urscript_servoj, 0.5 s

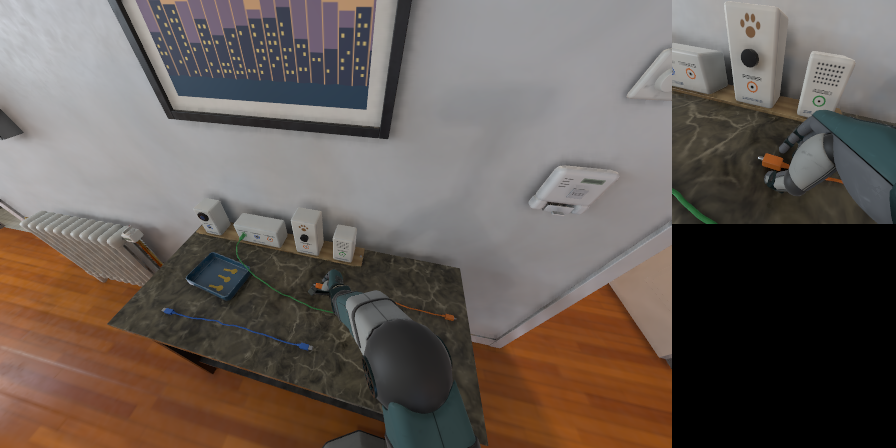R joints -90 54 94 -17 47, 23 679 15, -44 32 -84, 58 81 0, 20, tips 15 22 124, 15 72 126, 6 44 74. Torso joints 575. Base. Head 75 45. Camera -39 252 769, 18 68 -71, 97 -26 0
servoj([-1.5734, 0.9505, 1.6488, -0.2981, 0.8190])
rq_move(201)
set_thumb([0.015, 0.022, 0.124])
set_index([0.015, 0.072, 0.126])
set_middle([0.006, 0.044, 0.074])
set_torso([0.575])
set_base([0.000, 0.000, 0.0000])
set_head([1.3079, 0.7866])

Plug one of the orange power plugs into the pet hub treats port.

servoj([-1.5733, 0.9551, 1.6463, -0.3007, 0.8195])
rq_move(224)
set_thumb([0.015, 0.028, 0.125])
set_index([0.015, 0.063, 0.126])
set_base([0.000, 0.000, 0.0004])
